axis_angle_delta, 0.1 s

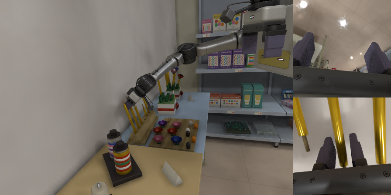R 769 -116 189, 66 -25 -71, 33 94 -2, 28. L 342 327 466, 0 0 -100, 0 -100 0, 94. Base. Camera 644 832 525, 2 -95 -30, -100 1 -9

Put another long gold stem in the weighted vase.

right position: 0.0 0.0 0.0; rotation: -0.50 -0.65 -0.57 0.1; gripper: 2.7
base: 0.0 0.0 0.0
